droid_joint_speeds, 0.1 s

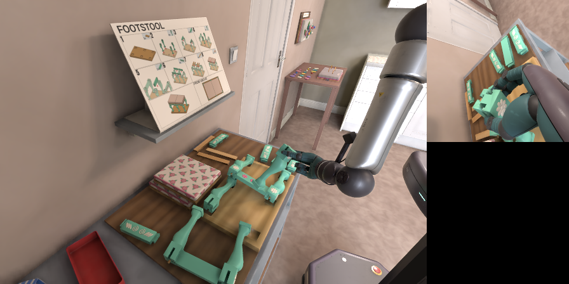R joints -8 46 29 117 -92 84 -91, 510 31 236, 92 -35 -14, -37 -76 -53, 33, tips 15 22 124, 25 70 125, 5 69 125, -10 43 56, -22 42 51. Torso joints 741. Base. Camera 544 661 659, 30 -78 -55, -93 -36 1

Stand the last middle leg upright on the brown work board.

[-0.14, 0.18, -0.10, 0.07, -0.40, 0.19, -0.30, 0.81, 0.000, 0.000, 0.000, 0.000, 0.000, 0.000, 0.000, 0.000, 0.000, 0.000, 0.000, 0.000, 0.000, 0.000, 0.000, 0.002, 0.000, 0.000, 0.00]
